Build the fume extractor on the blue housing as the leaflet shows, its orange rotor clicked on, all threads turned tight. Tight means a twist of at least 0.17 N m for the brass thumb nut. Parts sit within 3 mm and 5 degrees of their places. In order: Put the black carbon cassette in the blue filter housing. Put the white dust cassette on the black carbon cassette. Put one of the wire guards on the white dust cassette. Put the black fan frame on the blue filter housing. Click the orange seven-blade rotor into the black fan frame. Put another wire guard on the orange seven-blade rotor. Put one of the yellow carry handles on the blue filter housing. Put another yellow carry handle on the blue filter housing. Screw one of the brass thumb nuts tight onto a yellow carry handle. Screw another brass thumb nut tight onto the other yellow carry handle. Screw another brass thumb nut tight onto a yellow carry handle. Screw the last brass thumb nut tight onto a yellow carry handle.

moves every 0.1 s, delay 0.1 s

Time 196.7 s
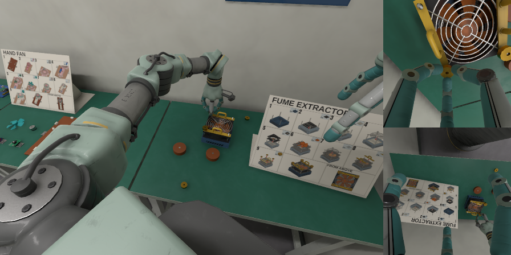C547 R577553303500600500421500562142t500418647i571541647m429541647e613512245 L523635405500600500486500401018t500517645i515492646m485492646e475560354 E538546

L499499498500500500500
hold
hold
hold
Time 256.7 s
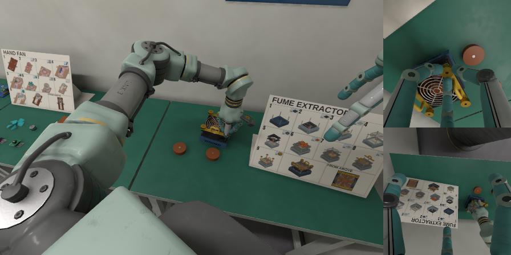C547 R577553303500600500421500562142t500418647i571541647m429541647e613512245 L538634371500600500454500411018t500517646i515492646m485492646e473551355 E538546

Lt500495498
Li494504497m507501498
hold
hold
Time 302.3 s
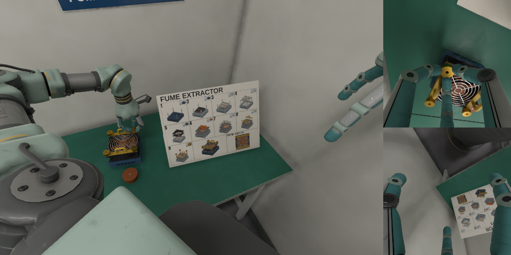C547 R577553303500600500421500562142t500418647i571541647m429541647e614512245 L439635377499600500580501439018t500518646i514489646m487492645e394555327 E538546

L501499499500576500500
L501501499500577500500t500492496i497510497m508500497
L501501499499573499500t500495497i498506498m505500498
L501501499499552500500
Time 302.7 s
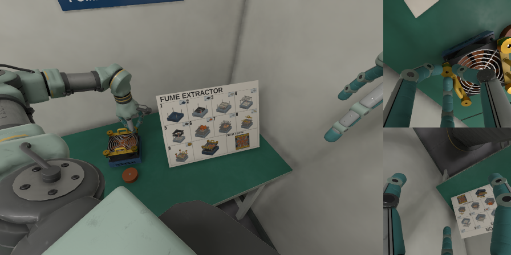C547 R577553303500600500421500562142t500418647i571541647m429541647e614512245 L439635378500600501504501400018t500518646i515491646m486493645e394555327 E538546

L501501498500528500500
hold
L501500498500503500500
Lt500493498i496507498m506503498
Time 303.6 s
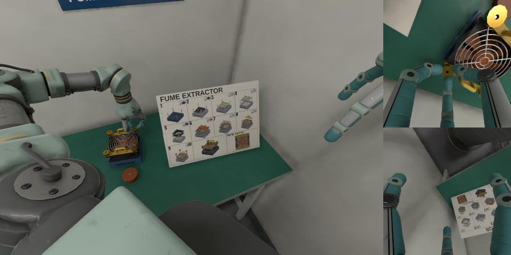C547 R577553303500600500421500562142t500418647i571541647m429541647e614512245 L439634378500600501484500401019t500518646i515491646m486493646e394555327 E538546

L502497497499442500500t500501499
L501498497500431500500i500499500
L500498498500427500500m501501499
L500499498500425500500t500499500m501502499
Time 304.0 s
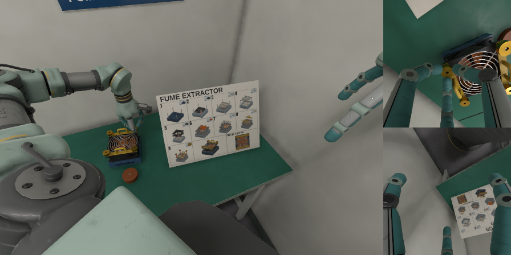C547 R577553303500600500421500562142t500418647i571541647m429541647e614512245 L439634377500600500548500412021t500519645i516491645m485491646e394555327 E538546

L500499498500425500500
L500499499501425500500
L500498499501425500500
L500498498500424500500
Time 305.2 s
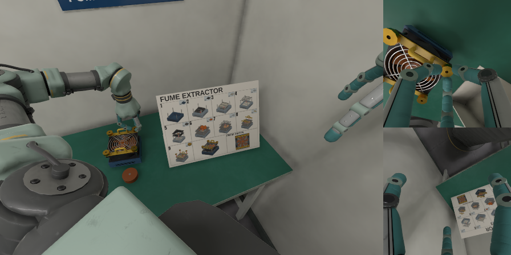C547 R577553303500600500421500562142t500418647i571541647m429541647e614512245 L439634377500600500502500600019t500518645i516491645m486493645e394555327 E538546

L500499499500425500500
L500499499500425500500
L500498499500424500500
L500498499500424500500
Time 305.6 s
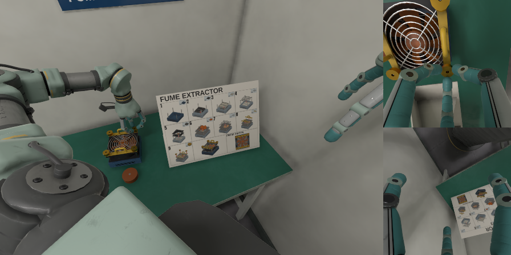C547 R577553303500600500421500562142t500418647i571541647m429541647e614512245 L439634377500600500425500566019t500518645i516490645m486492645e394555327 E538546

L500498498500425500500
L500499498500425500500
L500499498500425500500
L500499499500425500500
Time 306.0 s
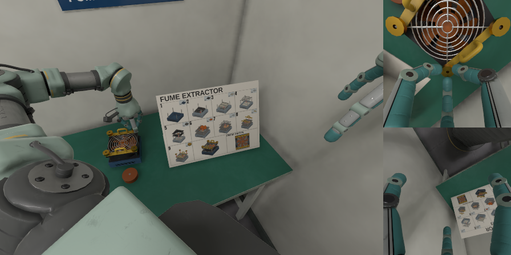C547 R577553303500600500421500562142t500418647i571541647m429541647e614512245 L439634377500600500401500484019t500518645i516490645m486492645e394555327 E538546

L500499499500429500500
L500499498500449500500
L499499498500472500500
hold
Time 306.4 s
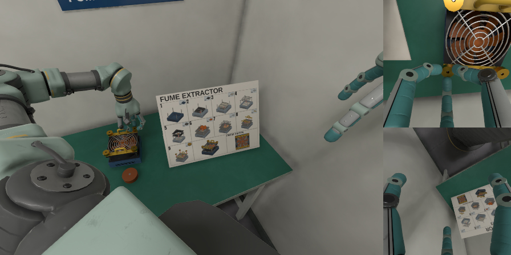C547 R577553303500600500421500562142t500418647i571541647m429541647e614512245 L439634378500600500437500422019t500518645i516490645m486491645e394555327 E538546

Lm499502500
hold
hold
hold
L501500498500510500500t500498501i498501501m497498501
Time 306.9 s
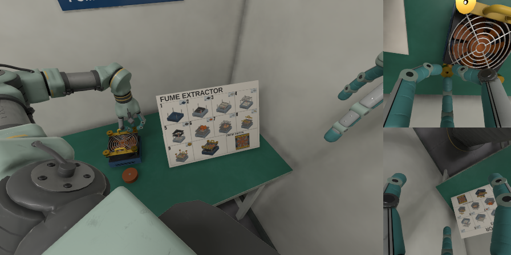C547 R577553303500600500421500562142t500418647i571541647m429541647e614512245 L439634377500600500441500419019t500518645i516490645m485492645e394555327 E538546

L501501498500522500500
L501501499500541500500t500497501i498502501
L500500499500557500500t500501500i500501500m500499500
L500500499500569500500t500498499i497503498m506502498
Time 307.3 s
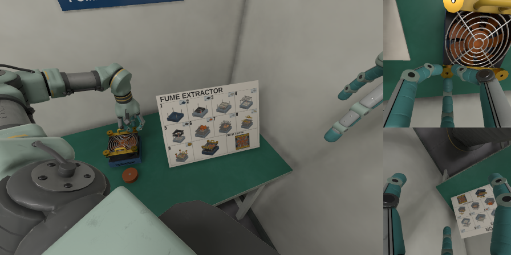C547 R577553303500600500421500562142t500418647i571541647m429541647e614512245 L439634377500600500420500440020t500517647i514491647m482491646e394555327 E538546

L500500499500574500500t500496498i495504497m509503497
L500500499500575500500t500495498
L500499499500575500500m507502498
L500499498500575500500t500495498m506502498
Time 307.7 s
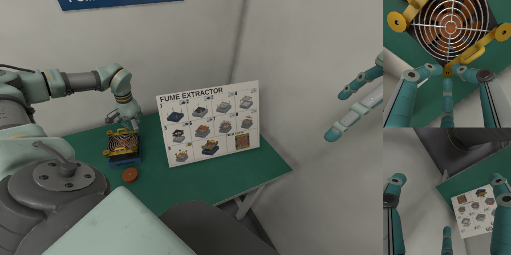C547 R577553303500600500421500562142t500418647i571541647m429541647e614512245 L439634378500600500402500520018t500517646i514491646m485492645e394555327 E538546

L500499498500574500500
L501500498500574500500
L501500499500575500500
L501499499500575500500
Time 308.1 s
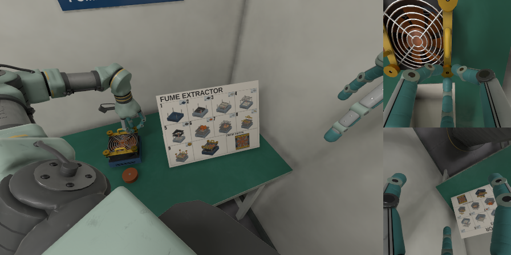C547 R577553303500600500421500562142t500418647i571541647m429541647e614512245 L439634378500600500451500587018t500517646i514491646m485492646e394555327 E538546

L501499498500575500500
L500500498500575500500
L500500498500575500500
L500499498500575499500
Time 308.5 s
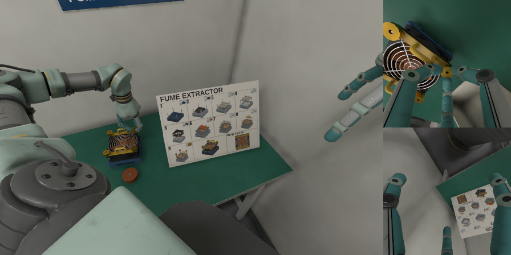C547 R577553303500600500421500562142t500418647i571541647m429541647e614512245 L439634378500600500536500593018t500517646i514491646m485492646e394555327 E538546

L501499498500575499500
L501499498500575500500
L501500498500575500500
L501500498500575500500
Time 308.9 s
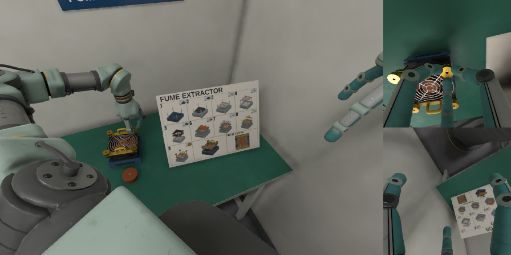C547 R577553303500600500421500562142t500418647i571541647m429541647e614512245 L439634378500600500594500533018t500516646i514491646m485492646e394555327 E538546

L500499498500575500500
L500499498500575500500
L500499498500574500500
L500500499500574500500
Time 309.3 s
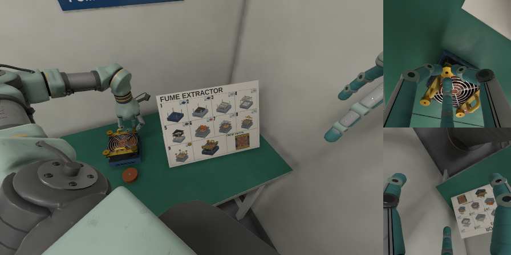C547 R577553303500600500421500562142t500418647i571541647m429541647e614512245 L439634378500600500586500449018t500516646i514491646m485492646e394555327 E538546

L501499499500575500500
L501500498500575500500
L501499498500571500500
L500499498500551500500
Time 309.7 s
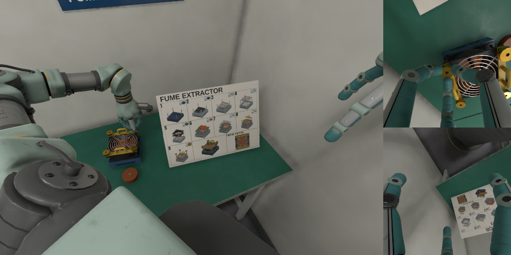C547 R577553303500600500421500562142t500418647i571541647m429541647e614512245 L439634378500600500517500401018t500516646i514490646m485492646e394555327 E538546

hold
L500499498500510500500
hold
hold
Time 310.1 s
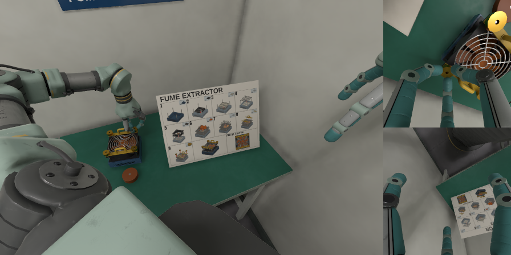C547 R577553303500600500421500562142t500418647i571541647m429541647e614512245 L439634377500600500483500401018t500516646i514491646m485492646e394555327 E538546

hold
L501498499500490500500t500498499i498503499m503502499
L501497499500478500500t500501500i499500500m500501500
L501497499500459500500t500502500i501499500m499499500
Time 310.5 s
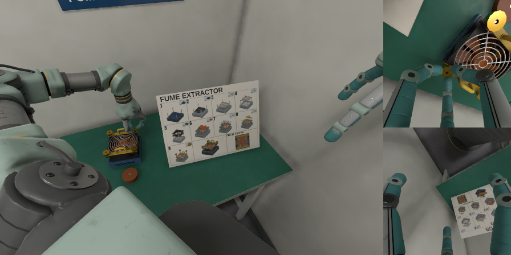C547 R577553303500600500421500562142t500418647i571541647m429541647e614512245 L439634377500600500488500401018t500516646i514491646m484492646e394555327 E538546

L500498498500443500500t500502500i502498500m498499500
L500498498500432500500
L500498499500427500500
L500498499501426500500
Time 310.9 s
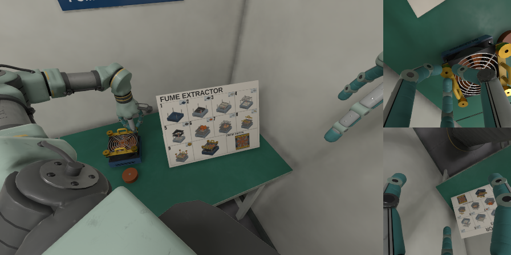C547 R577553303500600500421500562142t500418647i571541647m429541647e614512245 L439634377500600499541499409021t500518646i516490646m483491646e394555327 E538546

L500498499501425500500
L500498498500425500500t500501500i501500500
L500498498500425500500t500502500m500499500
L500498499500425500500
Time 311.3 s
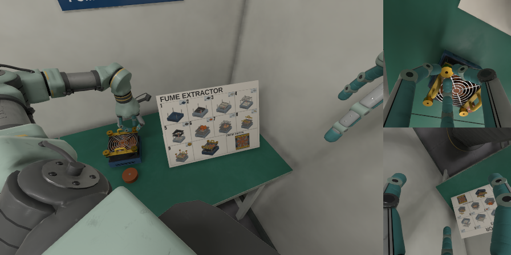C547 R577553303500600500421500562142t500418647i571541647m429541647e614512245 L439634377500600500599500483023t500519646i516489646m483491646e394555327 E538546

L500498499501425500500t500501501
L500498499501425500500t500501501i501500501
L500499498500426500500
L500499498500426500500i501500500
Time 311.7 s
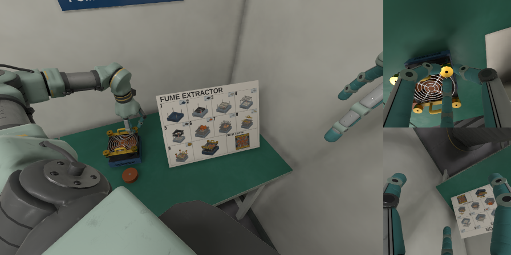C547 R577553303500600500421500562142t500418647i571541647m429541647e614512245 L439634378500600500576500565025t500521647i517489647m483490646e394555327 E538546

L500499498500425500500m499500501
L500498499500425500500
L500499498500425500500
L500498499500425500500
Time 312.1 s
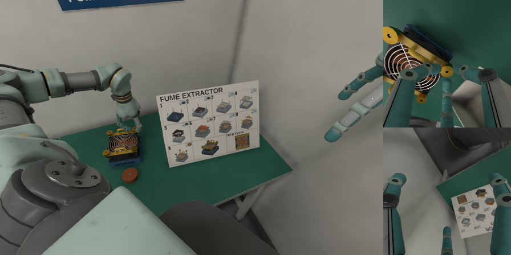C547 R577553303500600500421500562142t500418647i571541647m429541647e614512245 L439634377500600500500500600026t500521647i518490646m482490647e394555327 E538546

L500498498500425500500
L500498498500425500500
L500498498500425500500
L500498499500426500500
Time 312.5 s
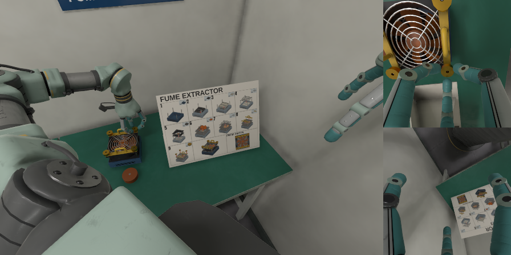C547 R577553303500600500421500562142t500418647i571541647m429541647e614512245 L439634377500600500423500564026t500521647i518489646m482490647e394555327 E538546

L500499499500426500500
L500499499500425500500
L500499498500425500500
L500498498500425500500
